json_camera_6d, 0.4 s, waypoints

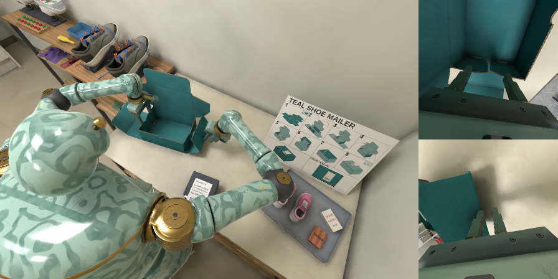R -1 -3 900, -41 34 85, 85 47 22, 20. L -317 -116 934, 0 52 86, -36 80 -48, 71. Base. Camera 840, 1 -52 -85
{"right": {"position": [-0.001, -0.003, 0.900], "rotation": [0.327, -0.814, 0.481, 0.852, 0.474, 0.222], "gripper": 0.020}, "left": {"position": [-0.317, -0.116, 0.934], "rotation": [0.934, 0.307, -0.182, -0.356, 0.800, -0.483], "gripper": 0.071}, "base": [0.000, 0.000, 0.000]}

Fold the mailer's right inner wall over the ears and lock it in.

{"right": {"position": [-0.044, -0.035, 0.877], "rotation": [0.327, -0.810, 0.487, 0.851, 0.477, 0.221], "gripper": 0.069}, "left": {"position": [-0.318, -0.111, 0.945], "rotation": [0.934, 0.306, -0.183, -0.356, 0.793, -0.494], "gripper": 0.072}, "base": [0.000, 0.000, 0.000]}
